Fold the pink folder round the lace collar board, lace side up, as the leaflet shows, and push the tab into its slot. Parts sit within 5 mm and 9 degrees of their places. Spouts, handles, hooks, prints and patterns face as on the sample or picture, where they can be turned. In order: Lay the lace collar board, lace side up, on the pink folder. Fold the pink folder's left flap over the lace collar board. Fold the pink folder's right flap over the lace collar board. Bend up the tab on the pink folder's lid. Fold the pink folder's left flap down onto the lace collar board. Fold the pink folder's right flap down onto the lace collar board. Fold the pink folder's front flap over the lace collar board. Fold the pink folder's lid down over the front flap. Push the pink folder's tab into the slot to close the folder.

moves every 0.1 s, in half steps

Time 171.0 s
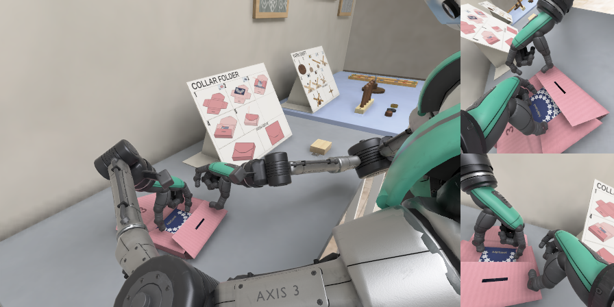C528 R486610394449586503441462571035t516513613i515583614m506544574r490541566l478539560e600594417 L471616380507600494446499416046t511495623i515411624m506457574r490460566l478461559e490572291

Rt499496501
Rt498495501
hold
Rt498494501
hold
L497506499
R497504499502498499500t497494502 L496494499501498497500
R497500499 L490480502502494499500
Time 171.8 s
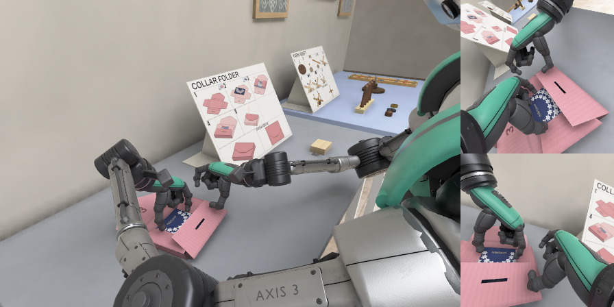C528 R486610394449586503441462571036t516512613i515583614m506544574r490541566l478539560e599594417 L471616380508599493447499415046t511495624i515411624m506457574r490460566l478461559e490571291

R499500498t497494501 L477470508503482501500t502501500e492484495
Rt498494501 L468472512501474502500t503501500e492482495
L469484513501474502500
L472496512501476502500
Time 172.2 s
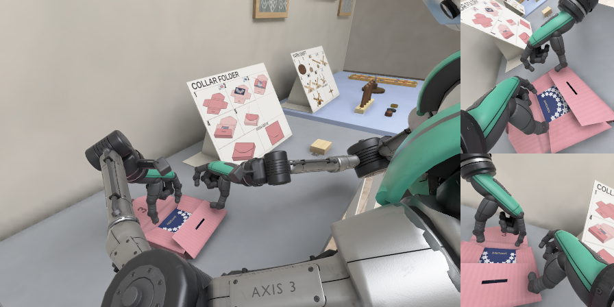C528 R486610394449586503441462571039t514509614i515583614m506544574r490541566l478539560e599594417 L465611382508600495461499408047t513496624i515411624m506457574r490460566l478461559e488569290

Rt499497500 L474498511503478501500
L474500510503478501500
Rt500498500 L466502512501472502500
L461504516501466502500
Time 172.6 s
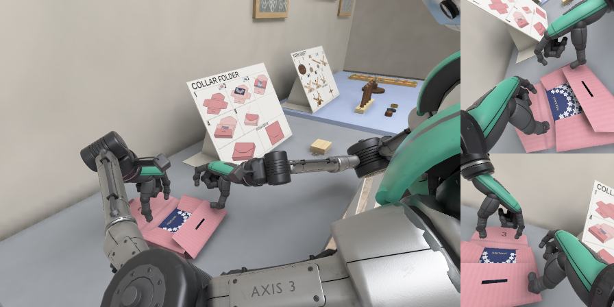C528 R486610394449586503441462571039t514509614i515583614m506544574r490541566l478539560e599594417 L459611384507600497478499402047t514496624i515411624m506457574r490460566l478461559e488568291

Rt500499500 L469514513501472502500
L479526508501480502500
L489530504
Rt500499500 L496524501
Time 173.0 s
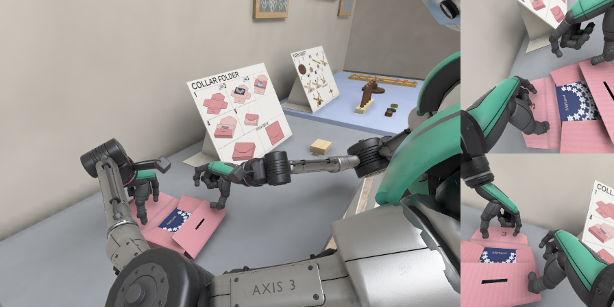C528 R486610394449586503441462571039t514509613i515583614m506544574r490541566l478539560e599594417 L454616386507600499494499400047t514496624i515411624m506457574r490460566l478461559e489570292

Rt501500500 L500520500
L500518500
L500516500
Rt500501500 L500512500
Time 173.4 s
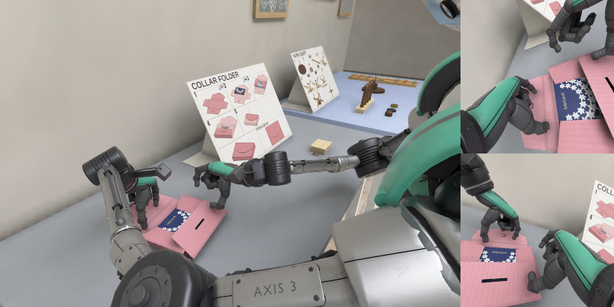C528 R486610394449586503440462571038t515510613i515583614m506544574r490541566l478539560e599594417 L454619386507600499494499400047t514496624i515411624m506457574r490460566l478461559e489571292

L500510500t498499500
Lt498499499
hold
hold
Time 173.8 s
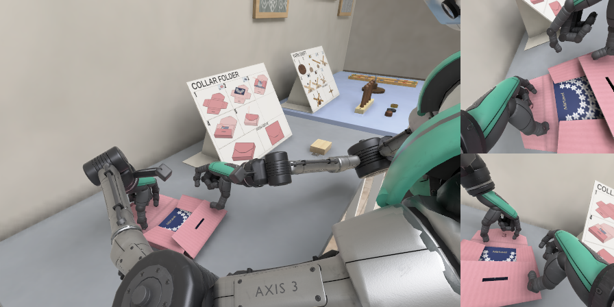C528 R486610394449586503440462571037t515511613i515583614m506544574r490541566l478539560e599594417 L454619386506600499494499400047t513496623i515410624m506457574r490460566l478461559e490571292

Li501501500
hold
Lt499498500
hold
Lt500498500
R497498499502496499500 L500512500
R497496497503492497500 Lt499498500
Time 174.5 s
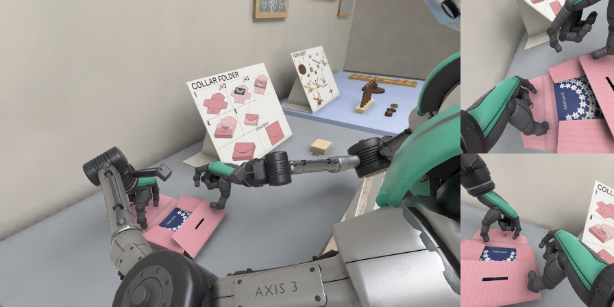C528 R486610394449586503439462570037t515511613i515583614m506544574r490541566l478539560e599593418 L454619386506600499494499400047t513496623i515410624m506457574r490460566l478461559e490571292

R495496493505480496500 L502514499t498498500
R490498491507470495500 Lt497498500i500502500
R490500489508466493500
R490500489510466492500e500472530
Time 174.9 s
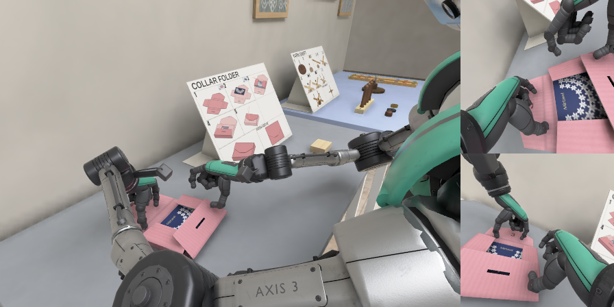C528 R485609391453588498426461555037t515511613i515583614m506544574r490541566l478539560e600590422 L454619386506600499494499400047t512496623i515410624m506457574r490460566l478461559e490571292

R490502489511466494500e500470530 Li501502500
R490502489509464497500
R491502486509464497500
R493500486509466497500
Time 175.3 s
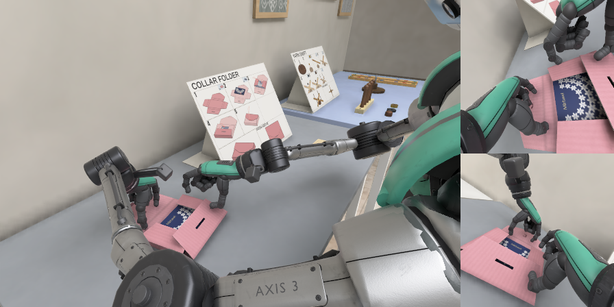C528 R484609389457590494413461531037t515511613i515583614m506544574r490541566l478539560e600584427 L454619386506600498494499400047t512496623i515411623m506457574r490460566l478461559e490571292

R493500486509466497500t501499500 Li501502501
R493502486510466498500
R495502487510466498500
R496502484510464498500
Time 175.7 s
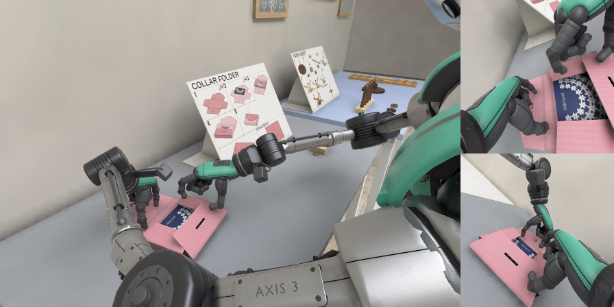C528 R483609385461591491408461505038t515510613i515583614m506544574r490541566l478539560e599578431 L454619386506600499494499400047t512496623i515411624m506457574r490460566l478461559e490571292

R495500487511464500500e489458523
R495500487511466500500e487456522
R497502486511466500500t500501500e485456518
R499502485511466500500
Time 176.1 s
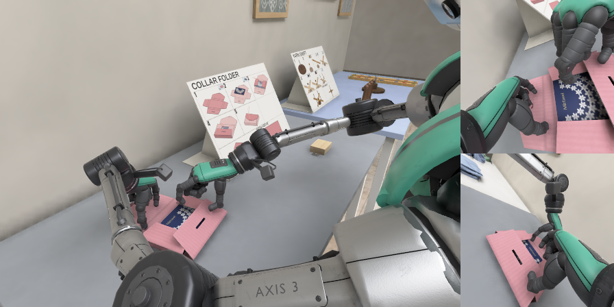C528 R483610382463592489411461477038t516510613i515583614m506544574r490541566l478539560e596569436 L454619386506600499494499400047t512496623i515411624m506457574r490460566l478461559e490571292

R499502485512466498500
R500504483513464495500 Lt498497500
R500504483512464493500
R501506485512466493500t499500500
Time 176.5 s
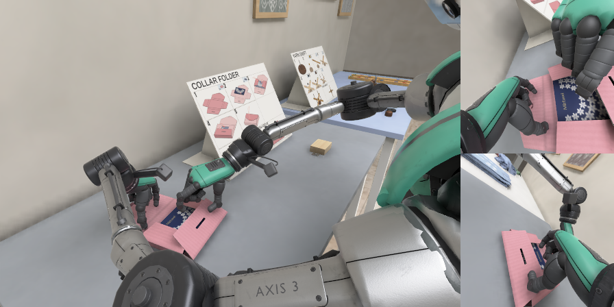C528 R484610378468594489419467451037t515511613i515583614m506544574r490541566l478539560e590558438 L454619386506600499494499400047t512496623i515411624m506457574r490460566l478461559e490571292

R501506485512466493500
R503504486511466494500e472474493
R503504486510466492500e475488490
R502506487511468490500e474500486
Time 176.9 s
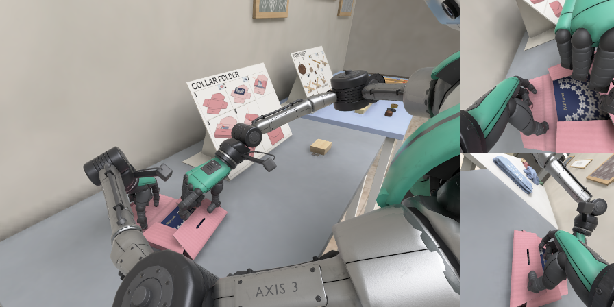C528 R485611376475596491432476431037t515511613i515583614m506544574r490541566l478539560e584552436 L454619386506600499494499400047t512496623i515411624m506457574r490460566l478461559e490571292

R500508487512478487500e469494484
R498508488514488486500
R497504492511494490500
hold
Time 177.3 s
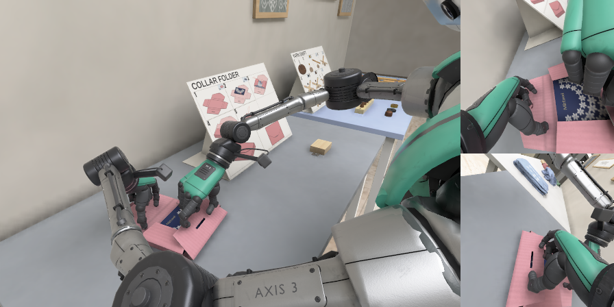C528 R485612373484599498439489421037t514511613i515583614m506544574r490541566l478539560e578550433 L454619386506600499494499400047t512496623i515411624m506457574r490460566l478461559e489571292

R499502503
hold
Lt499497500
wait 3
Ri500500501 Li500502500
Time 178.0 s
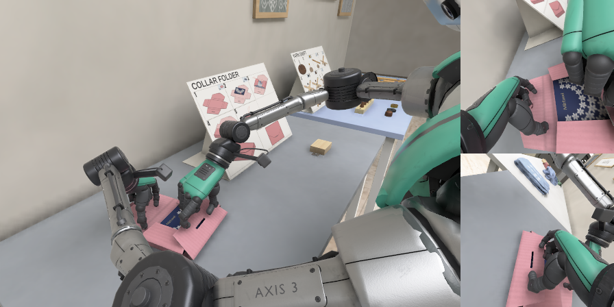C528 R485612373485599498439489421038t514511613i515583614m506544574r490541566l478539560e578550433 L454619386506600499494499400047t512496623i515411624m506457574r490460566l478461559e489571292

R496504501
hold
hold
hold
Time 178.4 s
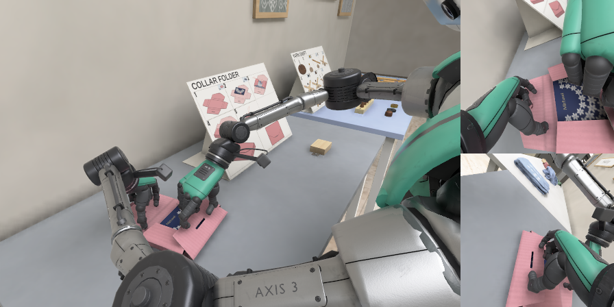C528 R485612373485599498439489421037t514511613i515583615m506544574r490541566l478539560e578550433 L454619386506600499494499400047t512496623i515411624m506457574r490460566l478461559e489571292

R500502500494514502500 Lt499496500
R502502499488526507500
R505504496486530507500
R508506493488530507500i500500499 Lt499495500
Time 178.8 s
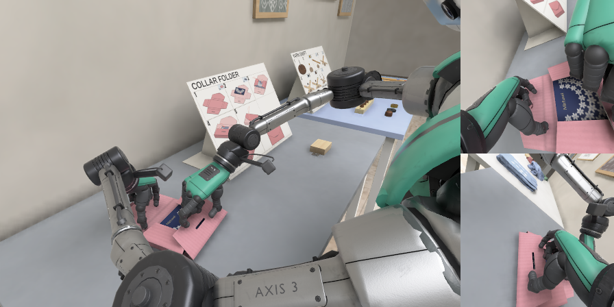C528 R486613373480598493427480435038t514511613i515583615m506544574r490541566l478539560e581549435 L454619386506600499494499400047t512495623i515411624m506457574r490460566l478461559e489571292

R509508490488530507500
R509510488485530505500
R508510487486528507500 Lt499494500i501503500
R507510489490528508500
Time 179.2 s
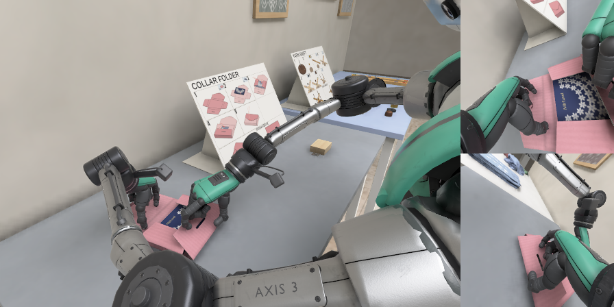C528 R488614369473596488417471453037t515511613i515583614m506544574r490541566l478539560e586556437 L454619386506600499494499400046t512495623i515411624m506457574r490460566l478461559e489571292

R507510491491528510500 Lt500494500
R507510495490526512500 Lt500493500
R504512499487520517500
R501512502489514521500i500499501
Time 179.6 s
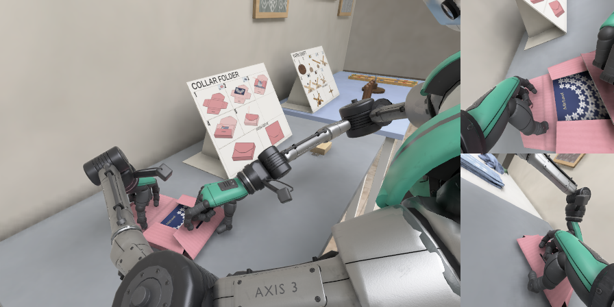C528 R489616368461591485414458471038t515511613i515583614m506544574r490541566l478539560e595571435 L454619386506600499494499400046t512495623i515411623m506457574r490460566l478461559e489571292

R499508504 Lt500493500
R499504503498502505500 Lt500492500
R496504501
hold
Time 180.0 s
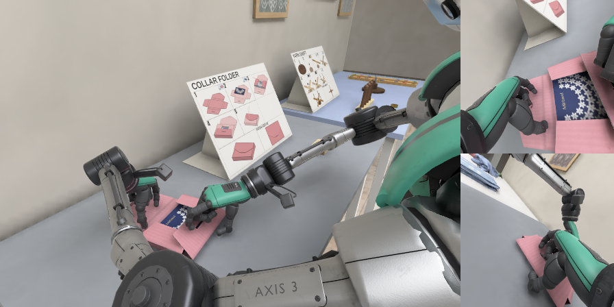C528 R489616368456589484416454473037t514511613i515582615m506544574r490541566l478539560e599576433 L454619386506600499494499400044t512493623i515411623m506457574r490460566l478461559e489571292

hold
Li500502501
hold
Ri500501500 Lt501493500
R499502503500500500500i499501500
R495498504498500507500
R493496505496502512500 Lt500495500i499501500
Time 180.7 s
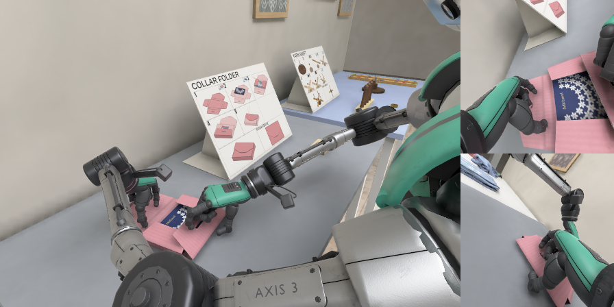C528 R489616368454588484417452473037t514511613i515583614m506544574r490541566l478539560e599577433 L454619386506600499494500400042t512491623i515412624m506457574r490460566l478461559e489571292

R494498506496502512500
R495500504
R494498502 Li500501500
R494496502501500497500
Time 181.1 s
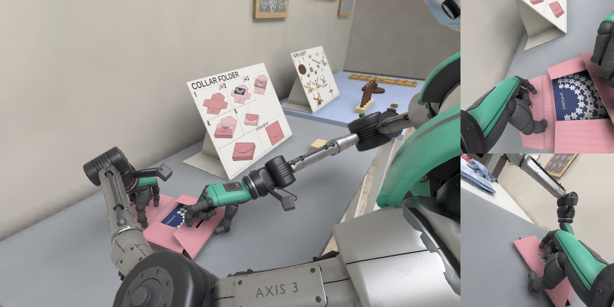C528 R488615369450585483419447475037t514511613i514583614m506544574r490541566l478539560e602580431 L454619386506600499493499400042t511491623i515411624m506457574r490460566l478461559e489571292

R491494503502500489500i501500500
R486496503504500482500
R480496503508500476500
R478500504509498471500t500500501i500501500e437436508 Li500501500
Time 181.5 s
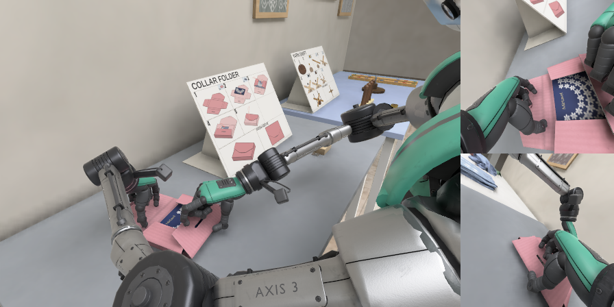C528 R486614369460590486414457473038t516510613i515582614m506544574r490541566l478539560e594573433 L454619386506600499494499400041t511490623i515411624m506457574r490460566l478461559e489571292

R479502506509498471500e441438502 Li500501500
R479504507508500476500e452454496
R482506504507500483500t497503500e464470494 L502514499
R487504505504498488500t496503499 Lt503498501
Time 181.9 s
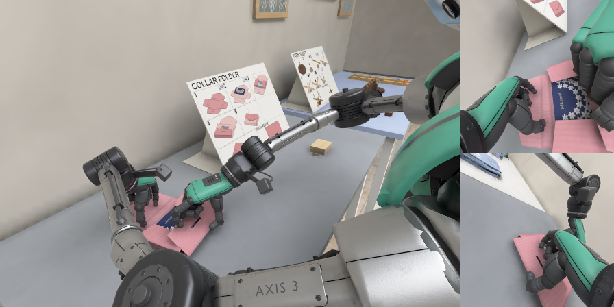C528 R483615370476597491408474471040t518508614i515582614m506544574r490541566l478539560e584562433 L454619386506600499494499400040t508489622i514410624m506457574r490460566l478461559e490571292

R491504505t495504499 Li501502500
R492504503t495505499 Lt504499501
R494504502500500500500t495505499
Rt495505498 Lt505500501i501501500
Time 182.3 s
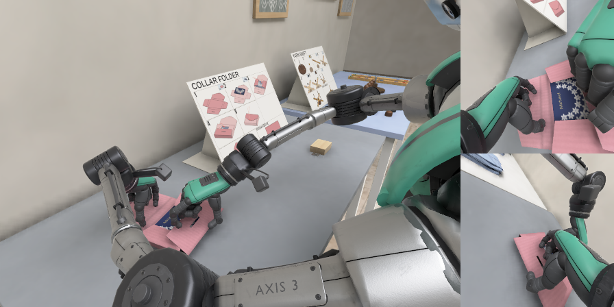C528 R483615371479597492407477471039t516509614i515583614m506544574r490541566l478539560e583561433 L454619387506600498493499400039t508488623i515412624m506457574r490460566l478461559e489571293

Rt496505498
Lt503501500
Lt502501500
Li500500501
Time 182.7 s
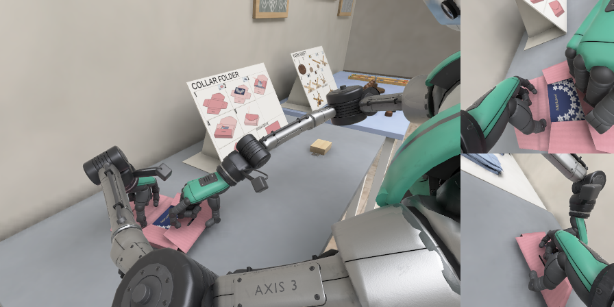C528 R482615371478597492407477471037t513512613i515584614m506544574r490541566l478539560e583561433 L454619387506600498493499400040t510490623i515412623m506457574r490460566l478461559e489571293

Li500499501
R496498501499500504500t500501500i500499501 Lt501501501
R496494501496500508500
R492494503499500503500
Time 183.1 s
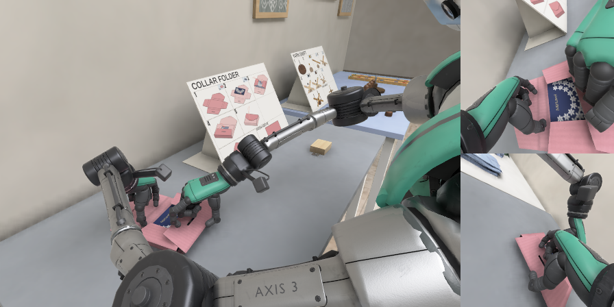C528 R482614371475596491408474471037t513511613i515583615m506544574r490541566l478539560e584562433 L454619387506600499494500400040t510489623i515412624m506457574r490460566l478461559e490571292

R489496504502500493500t500501500 Lt502502500
R486498503504500488500t500502500 Li500498499
R484502504504500488500t500502500 Lt502503500
R485502505504500488500 Li500497499
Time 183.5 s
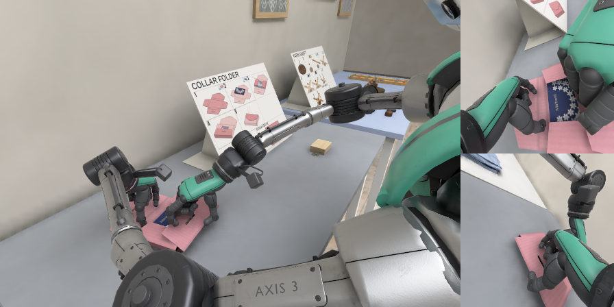C528 R481614371482598493406480471038t515510613i515582615m506544574r490541566l478539560e580559432 L454619387506600499493499400040t509489623i515411624m506457574r490460566l478461559e490571292

R485502505504498488500i499501500 Li500498500
R489502504503498490500
Rt498503499 Lt502503501
Ri500501499
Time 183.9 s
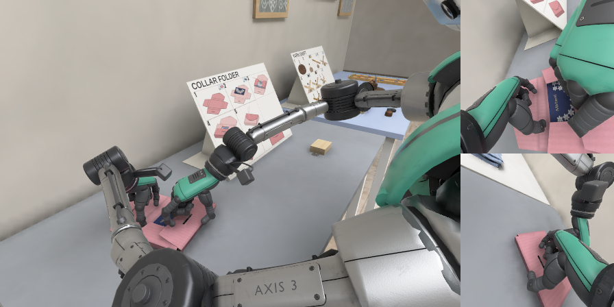C528 R479614372488599494405487470038t516510614i514583615m506544574r490541566l478539560e577557431 L454619387506600499493499400041t509490623i515410624m506457574r490460566l478461559e489571293

Rt498503499
Lt502504500
Ri501499500
Lt502504500i500500501
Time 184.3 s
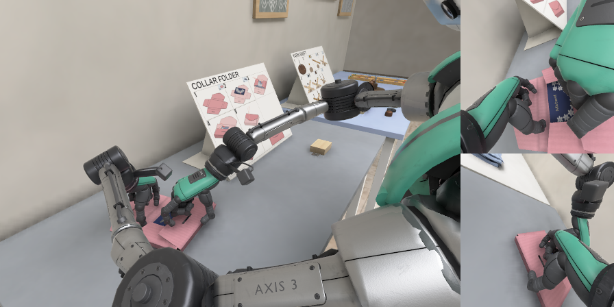C528 R479614372488599495405487470038t515511613i515584614m506544574r490541566l478539560e577557431 L454619387506600499493499400042t509490623i515410624m506457574r490460566l478461559e489571293

Rt498502499 Lt502505500
Li500501500
R497500499499500503500t498502500 L501518497496500499500
Rt498501500 L499522498491500499500t501503501i500501500
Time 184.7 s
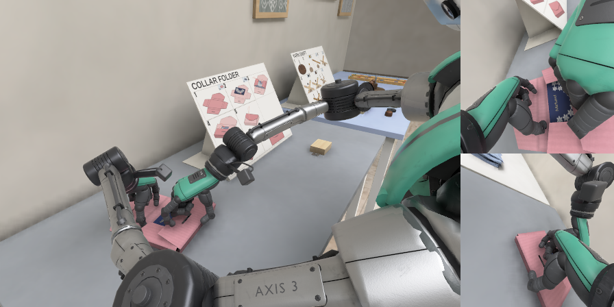C528 R479614372487599494406486470037t515511613i515583614m506544574r490541566l478539560e577557431 L454619387506600499493499400044t509493622i515410624m506457574r490460566l478461559e490571293

R494502502500498500500 L501524497t501503501
R491504503502498495500 Lt504501501
R489504504502500493500
R489504504502500493500 Lt505501500
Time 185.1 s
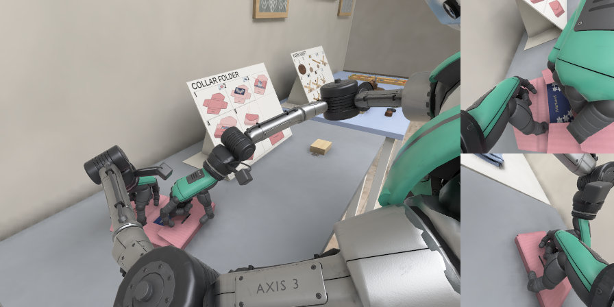C528 R478614372490599495405489470038t515511613i515583614m506544574r490541566l478539560e576556430 L454619387506600498494499400047t511495623i515410624m506457574r490460566l478461559e490571293

R489502506502500495500i499500501 Lt505501500
R489502506502500495500 L501524496t504500499i500501501
Rt498502500 Lt503500499
Li501501501
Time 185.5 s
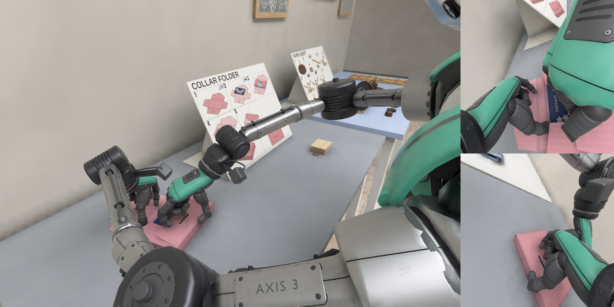C528 R477615373493600496405492470038t515511613i514583615m506544574r490541566l478539560e574555429 L454619387506600499493499400047t515496623i515411624m506457574r490460566l478461559e490571293

Ri501500499
Lt500500501
Lt499500501
Li501502501
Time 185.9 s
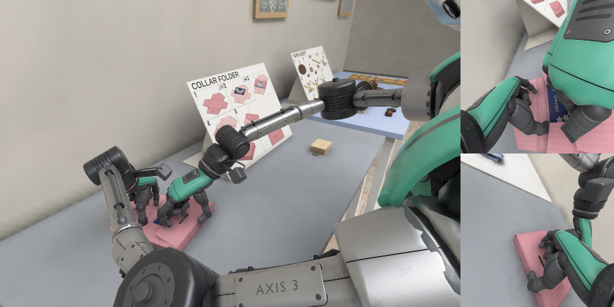C528 R477615373493600496405492470038t515511613i515583614m506544574r490541566l478539560e574555429 L454619387506600499494499400047t516496623i515411624m506457574r490460566l478461559e490571293

Lt498500500
hold
Lt498500499
R495502504 Lt498500500i501501500
R493504505501500497500 Lt498500500
hold
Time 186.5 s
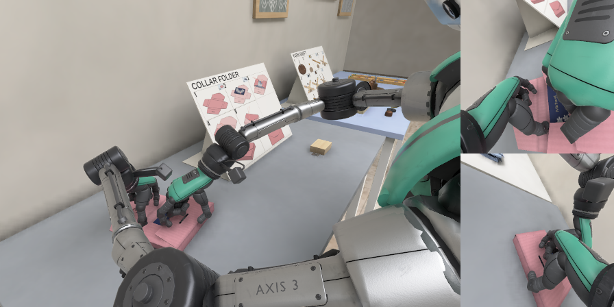C528 R477615373493600497405493470038t515511613i515583614m506544574r490541566l478539560e573555428 L454619387506600499494499400047t514495623i515411624m506457574r490460566l478461559e490571293

R495502504501500497500
R498504501501500491500e489488493 Li501502501
R502506499503498484500i499500501
R501508497505498483500 L501520496497500499500
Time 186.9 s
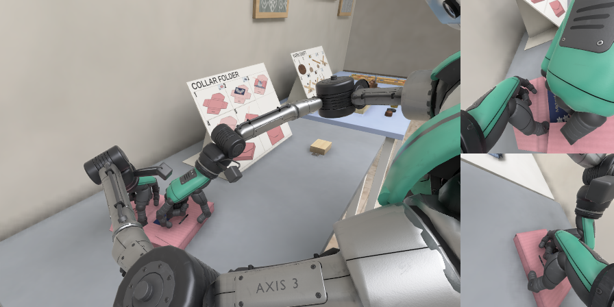C528 R477615373499600498405499470037t514511613i515583614m506544574r490541566l478539560e571553427 L454619387506600498494499400047t514495623i515411624m506457574r490460566l478461559e490571293

R499508498505500485500 L500518494502500499500
R497504499506502481500
R497502499508502476500 Li500501500
R496504501508494480500t501499500 L499518496t499501500
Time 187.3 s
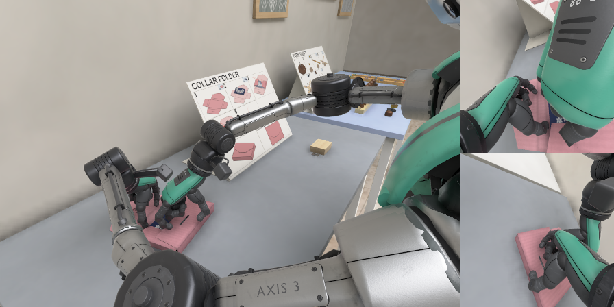C528 R478614372512599502405512471036t513512613i514583614m506544574r490541566l478539560e566551423 L454619387506600500494500400045t513495623i516412624m506457574r490460566l478461559e490571292

R497506503509484488500t502499500i501500501 Lt498501500i499500500
R498506507507474495500
R497508510506466498500t501499500 Lt498502500i499500500
R497508510504462501500
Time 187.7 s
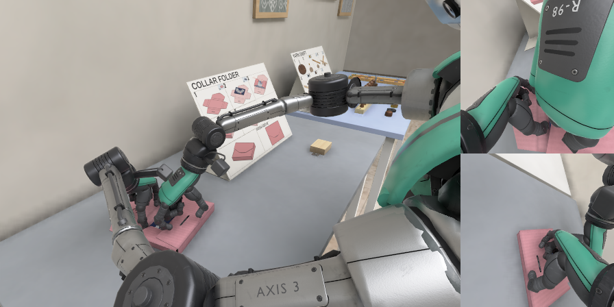C528 R477614374515598509412517456037t515511613i515583614m506544574r490541566l478539560e564551421 L454619387506600500494500400045t512495623i515412624m506457574r490460566l478461559e490571292

R497510510501464504500 Lt499502500
R499512509492476513500 Li500499499
R502514506485490523500e538520533
R504508505484498525500
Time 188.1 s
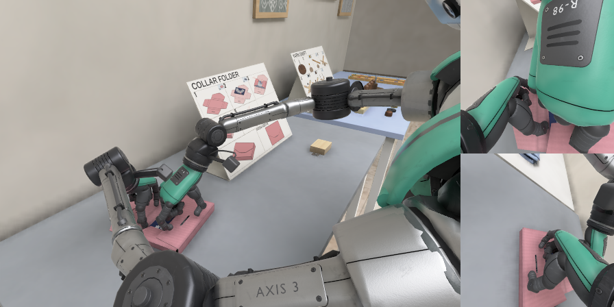C528 R476615375502600507420506440037t515511613i515582614m506544574r490541566l478539560e568554424 L454619387506600499494500400046t513495622i515411623m506457574r490460566l478461559e490571292

R505502507484502521500 L499516496i500499500
R500500513484514514500 Lt500501500
R496504518484526508500i500500499
R496504523485532505500
